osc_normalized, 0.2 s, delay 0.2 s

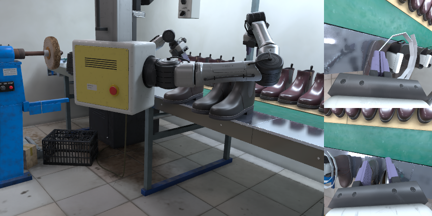R 515 -461 1039, 53 6 -85, -8 -99 -12, 36. L 591 -72 959, 30 -52 -79, -37 -83 41, 1. Base. Camera -1003 -743 1136, 86 44 -26, 46 -89 3

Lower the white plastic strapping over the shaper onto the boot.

[0.000, 0.000, 0.000, 0.000, 0.000, 0.000, 0.23, -0.001, 0.010, -0.125, 0.015, 0.038, 0.000, 0.99, 0.000, 0.000, 0.000]
